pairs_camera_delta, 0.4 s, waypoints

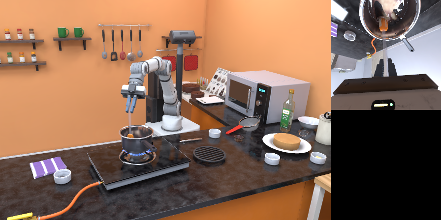R -166 0 1286, -15 90 -40, 98 8 -18, 11. Base. Camera 740, 2 -94 -33

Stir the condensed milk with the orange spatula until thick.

position x=+48 y=+0 z=-1 rotation rx=-1.0 ry=+0.0 rz=-0.1 grip=-11 | base forward=+0 left=+0 turn_left=+0.0
